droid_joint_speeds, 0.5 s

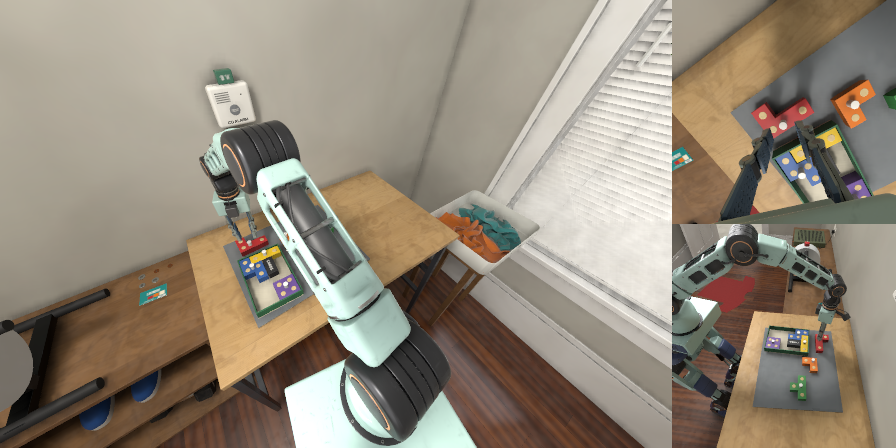R joints -16 53 3 69 -3 58 27, 623 196 98, 0 1 -100, -12 -99 -1, 40. Torso joints 364. Base. Camera -6 104 703, 65 -27 -71, -39 -92 0

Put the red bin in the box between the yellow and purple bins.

[0.00, 0.10, -0.01, 0.01, 0.00, -0.11, 0.00, 0.77, 0.000, 0.000, 0.000, 0.000]
